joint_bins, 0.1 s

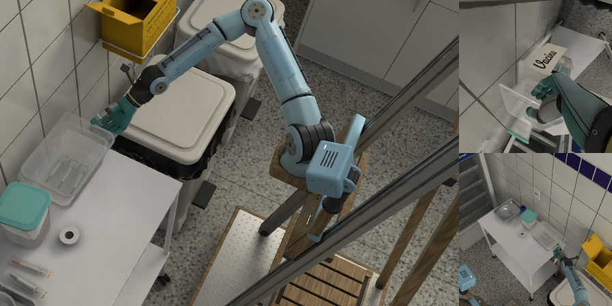R joints 46 72 69 111 -67 9 159, 850 126 955, 41 91 5, 11 1 -99, 27, tips 15 26 124, 21 68 125, 4 67 125, -12 67 122, -28 70 109. Torso joints 635. Camera 258 1007 2449, 10 -55 -83, -90 -40 16

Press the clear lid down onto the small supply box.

121 114 115 129 130 117 141 70 128 128 128 128 128 128 128 128 128 128 128 128 128 128 128 128
